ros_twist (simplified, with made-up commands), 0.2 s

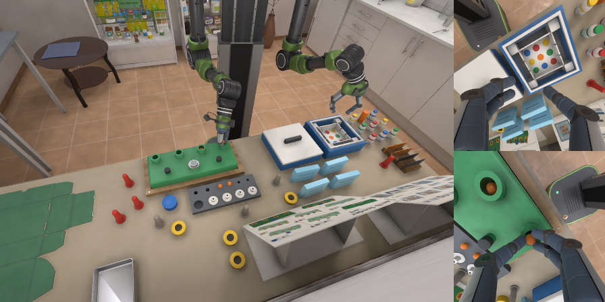R 447 -140 104, 0 0 -100, -94 35 0, 8, tips 0 -13 145, 12 12 146, -12 12 147. L 397 390 217, 0 0 -100, 37 93 0, 44, tips 0 31 145, 12 -30 147, -12 -30 147. Base. Camera 1077 -209 814, -62 9 -78, 9 99 4

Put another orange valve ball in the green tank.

right_twist: {linear: {x: -0.001, y: 0.000, z: -0.003}, angular: {x: 0.00, y: 0.00, z: 0.00}}
right_gripper: {position: 0.010}
right_thumb: {thumb_x: 0.000, thumb_y: -0.022, thumb_z: 0.004}
right_index: {index_x: 0.000, index_y: 0.018, index_z: 0.003}
right_middle: {middle_x: 0.000, middle_y: 0.021, middle_z: 0.003}
left_twist: {linear: {x: 0.000, y: 0.000, z: 0.000}, angular: {x: 0.00, y: 0.00, z: 0.00}}
left_gripper: {position: 0.044}
left_thumb: {thumb_x: 0.000, thumb_y: 0.000, thumb_z: 0.000}
left_index: {index_x: 0.000, index_y: 0.000, index_z: 0.000}
left_middle: {middle_x: 0.000, middle_y: 0.000, middle_z: 0.000}
cmd_vel: {linear: {x: 0.000, y: 0.000}, angular: {z: 0.00}}
